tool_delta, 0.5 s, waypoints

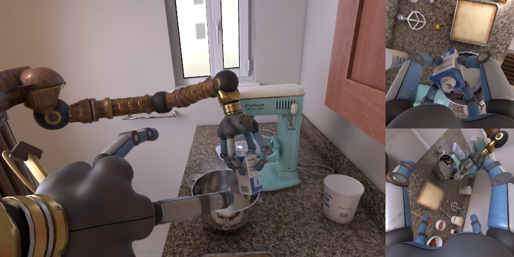R -81 229 267, 28 56 78, 96 -18 -21, 195, tips 0 -110 179, 109 0 179, 0 109 179, -109 0 179. L 137 404 613, 15 91 -40, -59 -24 -77, 53, tips 0 36 178, 36 -1 178, -1 -36 178, -36 -1 177. Camera 1586, -4 38 92, 100 10 0

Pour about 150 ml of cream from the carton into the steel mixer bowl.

R500500500500500500500 L571454521513477529485t500489495i485502494m501515494r515500494
